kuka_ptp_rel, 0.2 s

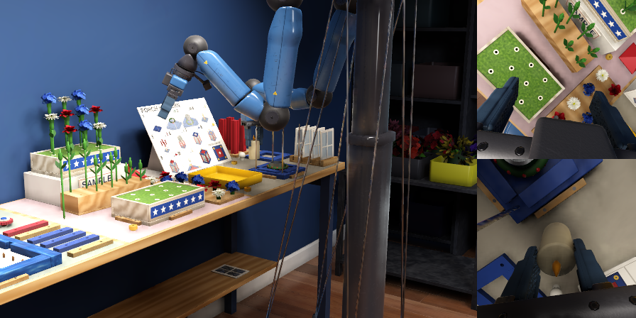R joints 5 12 85 -1 -99 19, 508 -261 944, -2 -1 -100, 41 91 -2, 43. L joints 26 -2 138 0 -109 14, 419 378 1152, 42 20 -89, 61 -79 11, 94. Torso joints 845. Base. Camera -957 1899 1425, 57 -80 -21, -81 -58 0

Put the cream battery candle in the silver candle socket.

R: PTP_REL {A1 -2.11, A2 -4.04, A3 9.90, A4 -0.29, A5 -6.37, A6 -5.88}
R: GRIP(34.8)
L: PTP_REL {A1 -0.11, A2 -0.04, A3 0.12, A4 -0.08, A5 -0.05, A6 0.06}
